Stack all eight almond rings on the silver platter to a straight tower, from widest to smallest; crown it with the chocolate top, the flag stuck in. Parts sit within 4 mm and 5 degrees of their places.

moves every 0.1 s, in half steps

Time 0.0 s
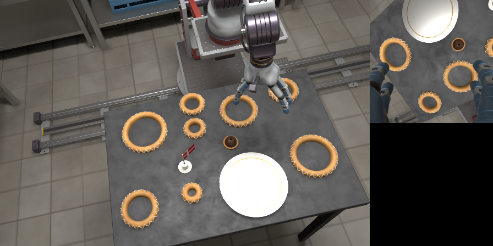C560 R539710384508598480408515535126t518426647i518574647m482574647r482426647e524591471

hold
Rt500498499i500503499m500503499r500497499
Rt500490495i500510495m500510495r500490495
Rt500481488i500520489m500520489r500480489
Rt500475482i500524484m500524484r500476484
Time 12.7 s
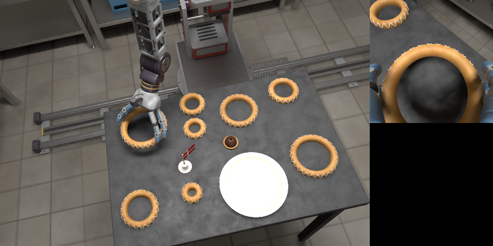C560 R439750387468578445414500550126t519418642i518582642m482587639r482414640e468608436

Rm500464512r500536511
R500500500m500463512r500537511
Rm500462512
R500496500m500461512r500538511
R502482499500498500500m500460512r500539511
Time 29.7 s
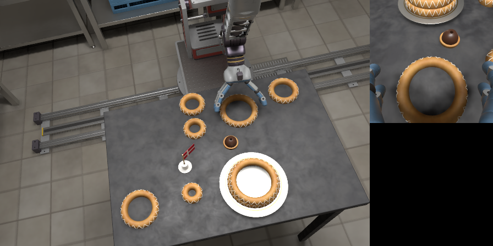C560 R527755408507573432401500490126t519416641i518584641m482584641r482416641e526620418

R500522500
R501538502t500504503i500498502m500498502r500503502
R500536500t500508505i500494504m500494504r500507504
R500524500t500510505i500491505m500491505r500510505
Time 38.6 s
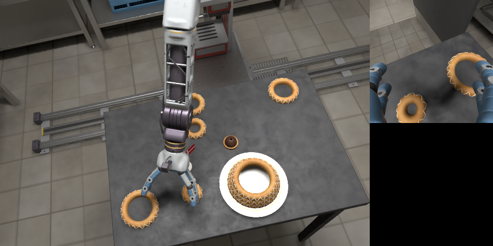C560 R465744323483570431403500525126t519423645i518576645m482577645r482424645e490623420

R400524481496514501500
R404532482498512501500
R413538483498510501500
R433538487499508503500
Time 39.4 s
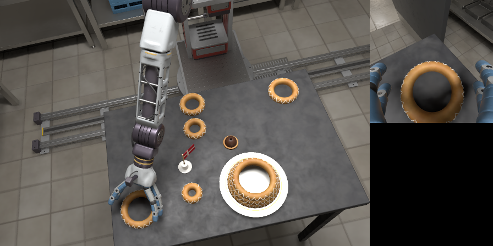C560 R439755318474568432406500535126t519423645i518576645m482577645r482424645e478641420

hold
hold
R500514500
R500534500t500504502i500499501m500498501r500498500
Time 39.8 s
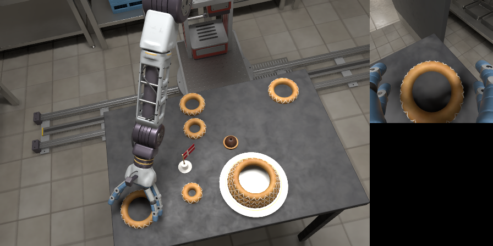C560 R439756318474568432407500535126t519423645i518576645m482577645r482424645e478642420

R501542502t500508502i500496502m500495502r500502502
R500530500t500511502i500492502m500491502r500506502
R500516500t500510501i500490501m500489501r500510502
Rt500509500i500489500m500488500r500511501
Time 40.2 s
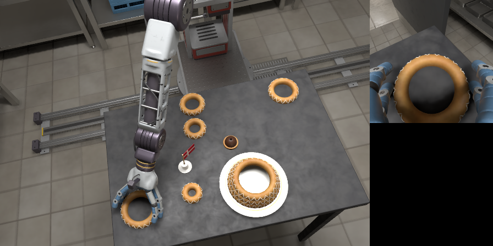C560 R439763318474568432407500535119t519434647i518569647m482570647r482428647e477648419

Rt500505500i500494500m500499500r500506501
Rt500502502i500492503m500489504r500512504
Rt500511504i500478505m500472506r500529507
Rt500522503i500462502m500455503r500545504
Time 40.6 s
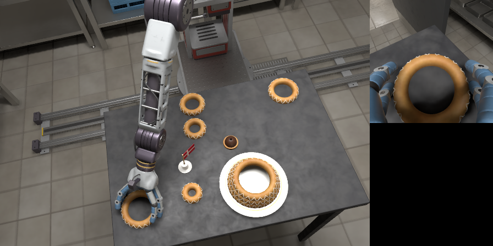C560 R439763318474568432406500535101t519440649i518558650m482568647r482430647e477648419

Rt500523501i500464500m500453502r500547503
Rt500515500i500475498r500546503
Rt500480496i500529496m500494499r500508499
Rt500478496m500493498r500509498
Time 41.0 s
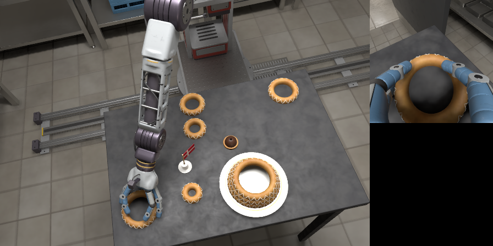C560 R439762318474568432406500535046t519462650i518524650m482566648r482432648e477648419

Rm500492498r500511498
Rm500489500r500513499
Rm500487502r500514501
Rm500485502r500516502
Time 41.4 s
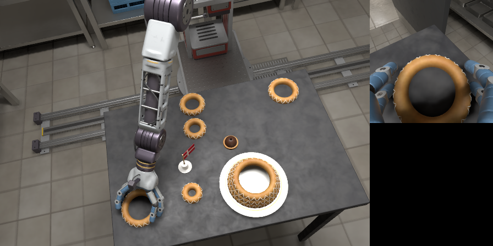C560 R439763318474568432407500535104t519440646i518560647m482569644r482432643e477648419

Rm500483503r500517503
Rm500482503r500518503
Rm500480504r500520504
Rm500479504r500521504
Rm500477504r500522504
R500488500m500476504r500524504
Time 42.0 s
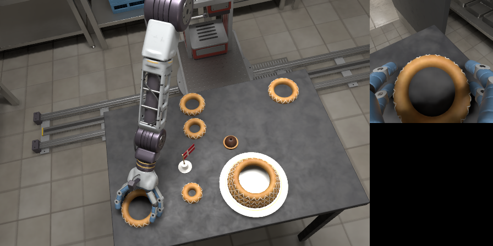C560 R439763318474568432406500535105t519439646i518561647m482568644r482432644e477648419

R502474499m500475505r500525505
R516464503m500474505r500527505
R533464506500496500500m500472505r500528505
R542466508m500471504r500529504
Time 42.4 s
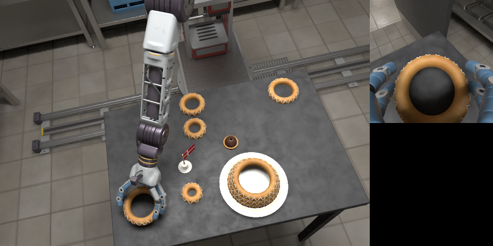C560 R442756319475568431406500534105t519439646i518561647m482568645r482433645e479641419

R540474508500496500500m500470504r500530504
R529486506500496500500m500469503r500532503
Rm500468503r500533503
Rm500467503r500534503
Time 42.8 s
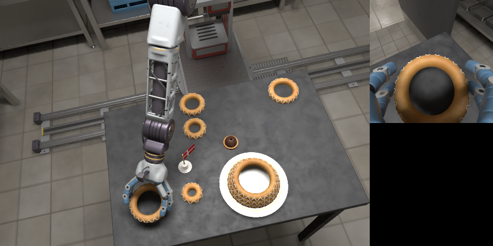C560 R448753320476568431405500532105t519439646i518561647m482567645r482433646e482636419

Rm500465502r500535502
R500498500m500464502r500536502
R507490502m500463502r500538502
R520478504500498500500m500462502r500539502
R547468509500494500500m500461501r500540501
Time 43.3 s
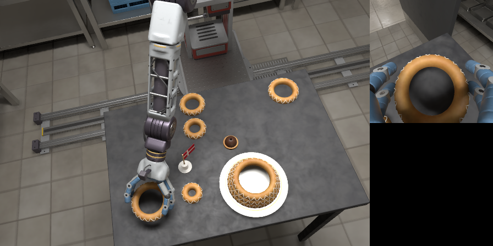C560 R451750321477568430405500531105t519439646i518561647m482567645r482433646e483633419

R573466513500490500500m500460501r500541501
R591468518500488500500m500459501r500542501
R601472521502486499500m500459500r500543500
R605476520502486499500m500458500r500544500
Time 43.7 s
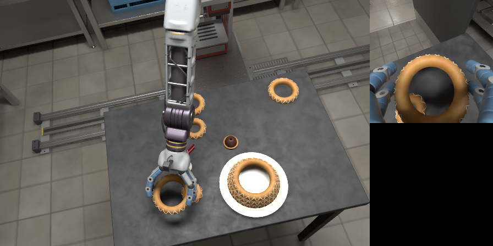C560 R471743325484568429402500522105t519439646i518561647m482566645r482433645e491622420

R607478519500486500500
R607482521499486498500m500457500r500545500
R607482521499484498500
R607484519500484500500m500456500r500546500
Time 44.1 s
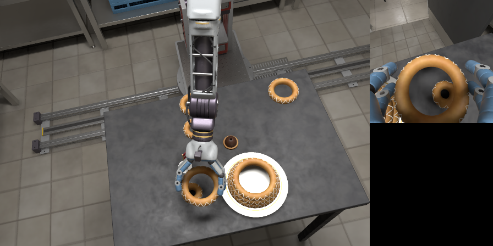C560 R494739329492568427401500512105t519439646i518561647m482566645r482433646e503615421

R607486521502484499500m500455500
R607490521502482499500r500547500
R607492521500482500500m500454500
R605500520500484500500r500548500
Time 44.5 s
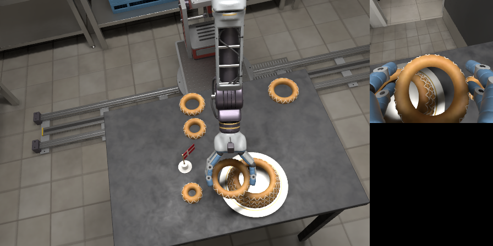C560 R517737334500568427400500499105t519439646i518561647m482566645r482433646e515610422

R602504519500484500500m500453500
R584514516500486500500
R560526513500490500500
R531532507499494498500
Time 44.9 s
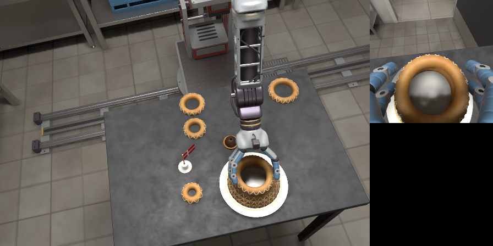C560 R533741336506568427400500491105t519439646i518561647m482566646r482433646e524611422

R513528502
R500520500
R500514500
R498510501
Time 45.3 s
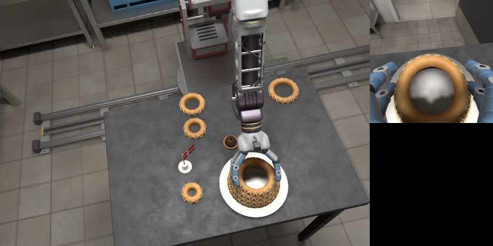C560 R534745337507568427400500490105t519439646i518561647m482566646r482433646e525615420

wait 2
R500500500t500499500i500501500m500496501r500505501
Rt500495500i500504499m500499501r500502501
Rt500492501i500508500m500502502r500499502
Rt500490500i500511500m500505502r500496502
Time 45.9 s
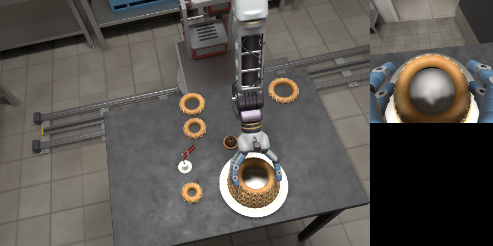C560 R534746337507568427400500490110t519437646i518562647m482568645r482431645e525616420

Rt500490499i500512499m500508501r500493501
Rt500489497i500511497m500510497r500490497
Rt500489495i500510495m500510495r500490495
Rt500488493i500511493m500509493r500490493
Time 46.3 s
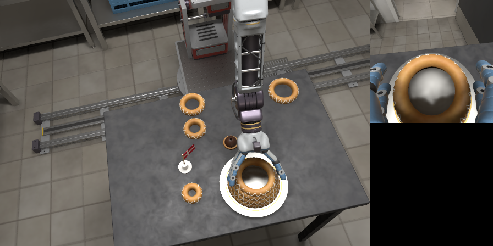C560 R534746337507568427400500490126t519422644i518578644m482579645r482421644e525616420

Rt500489492i500512492m500511492r500489492
Rt500488492i500512492m500511492r500488492
Rt500489492i500513492m500513492r500487492
Rt500489491i500513492m500513492r500487492
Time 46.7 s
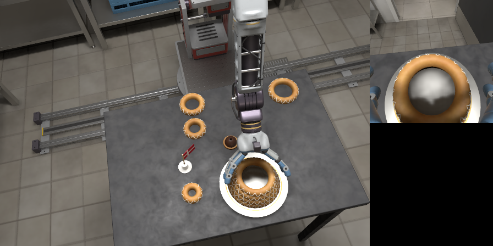C560 R534746337507568427400500490126t519407634i518592635m482592636r482408636e525616420

Rt500501501i500497502m500496503r500505503
R500488500t500511508i500489507m500490506r500510506
R501472504t500515511i500489507m500490506r500510506
R508462519503498501500t500514509i500492505m500493504r500507504
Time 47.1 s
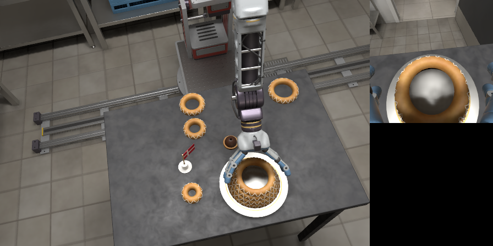C560 R534743337507568427400500490126t519413638i518588638m482588638r482412638e525613421

R517464541504496501500t500512507i500492505m500493504r500508505
R527474567504494501500t500509506i500490506m500490506r500510506
R537484587504492501500t500507504i500488507m500489507r500512507
R542494596504490501500t500506501i500488504m500488505r500512504
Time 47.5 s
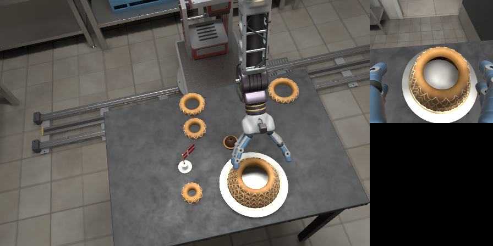C560 R539737350510570429401500486126t519425646i518578644m482579644r482421644e528604426

R541500598504490501500t500499499i500497501m500497501r500503501
R542506600504490501500t500507502i500485505m500485505r500514505
R542506600504488501500t500494498i500498500m500497500r500502500
R542510600504488501500t500499500r500502500
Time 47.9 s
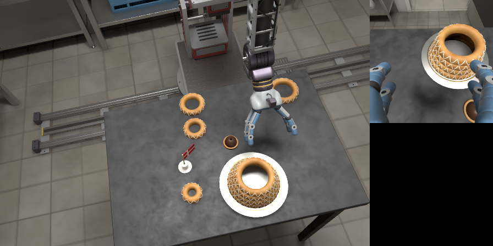C560 R548737371515572432402500478121t519429647i518566648m482568648r482433648e535599430

R542514600504488501500t500500499
R541516598504486501500t500509503i500493502m500492502r500508502
R541518598504484501500t500502501i500501500m500501500r500499500
R541520598504484501500t500501500r500499500
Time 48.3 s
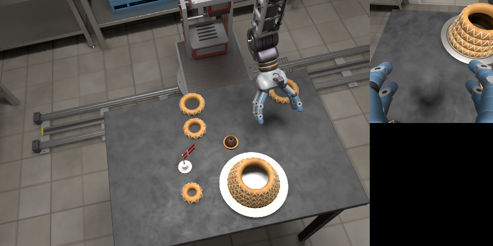C560 R557741393521574436405500469117t519432648i518565648m482565648r482435648e544599432

R541524598504484501500
R540528596504482501500
R542532594504480501500
R539538591504480501500
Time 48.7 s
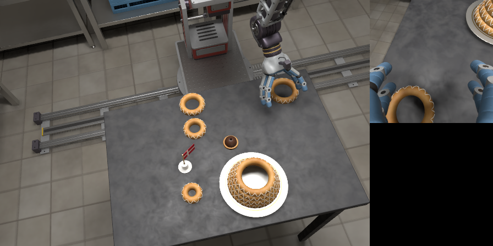C560 R566746414528576442410500457123t519430647i518569647m482570647r482431647e556605433

R534542584503482501500
R526540563503486501500
R516534539503490501500
R508520519
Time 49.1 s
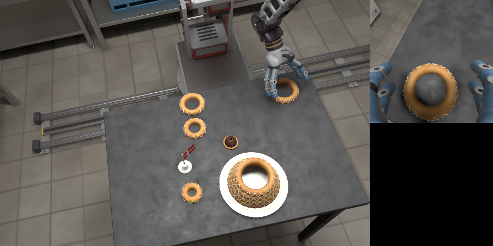C560 R572754428533578446415500447123t519430647i518569647m482570647r482431647e568616434

R504508507
hold
hold
R497520497
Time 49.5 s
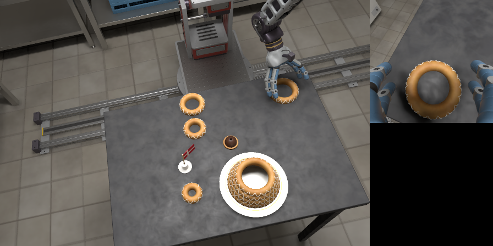C560 R572755428533578447415500447123t519430647i518569647m482570647r482431647e569618434

R497538497t500502500i500499500m500499500r500501500
R497538497t500505500i500496500m500495500r500504500
R498524501t500509500i500492500m500492500r500508500
R500512500t500510500i500490500m500490500r500510500
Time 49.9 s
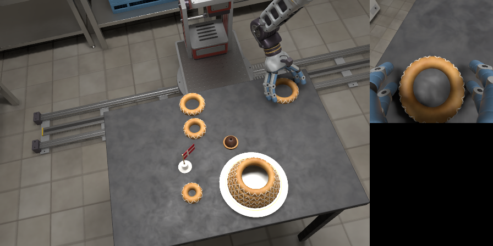C560 R571762428533578447415500447114t519435647i518565647m482565647r482435647e569625431

R502504499t500509500i500489500m500489500r500511500
Rt500506499i500497499m500494500r500510500
Rt500504500i500496500m500500501r500500501
Rt500496500i500497500m500493501r500506501
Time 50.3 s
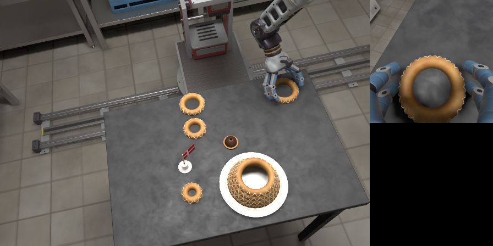C560 R572762428534578447415500447096t518445647i518557647m482563646r482438646e569626431

Rt500503502i500483501m500479502r500519502
Rt500515502i500469499m500463501r500535501
Rt500525500i500460495m500452497r500547497
Rt500521499
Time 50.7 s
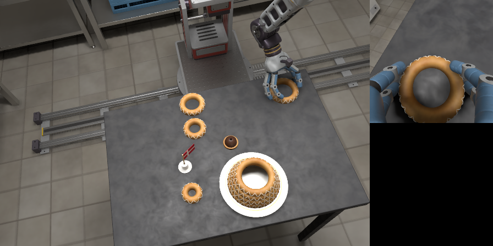C560 R572762428533578447415500447068t518453649i518536647m482560646r482439646e569626431

Rt500506500i500490499m500461499r500539499
Rt500481499i500535503m500494500r500507500
Rm500493500r500508500
Rm500491500r500510500
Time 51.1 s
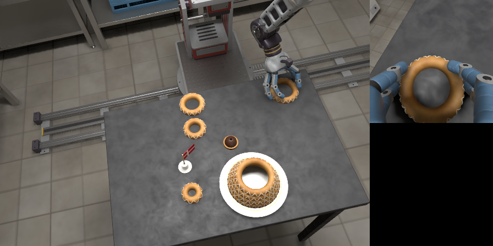C560 R572762428533578447415500447074t518451648i518541648m482560646r482439646e569626431

Rt500495499m500489500r500512500
Ri500504499m500487501r500513501
Rm500486501r500515501
Rm500484502r500516502
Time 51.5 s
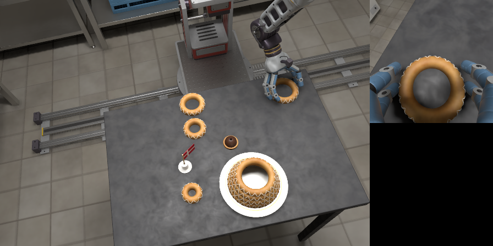C560 R572762428534578447415500447091t518447647i518553647m482561645r482439645e569626431

Rm500483502r500517502
R498500501m500481502r500519502
R498492501m500480502r500520502
R499482498m500479501r500522501
R498472492500502500500m500478501r500523501
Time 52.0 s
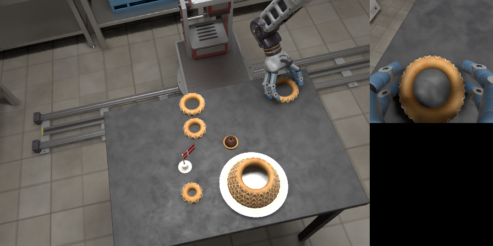C560 R571761428534578447415500447091t518446647i518554647m482560645r482440645e569624431

R493470485500504500500m500477501r500524501
R487468473500508500500m500475501r500525501
R484468463500508500500m500474501r500526501
R487474464500508500500m500473501r500527501
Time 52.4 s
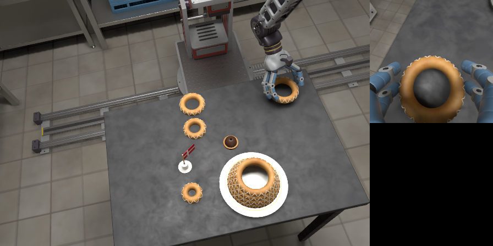C560 R570755424531578445413500450091t518446647i518554647m482560645r482440645e563615432

R490484474500506500500m500472501r500529501
R494494487m500471501r500530501
Rm500470501r500531501
Rm500468500r500532500
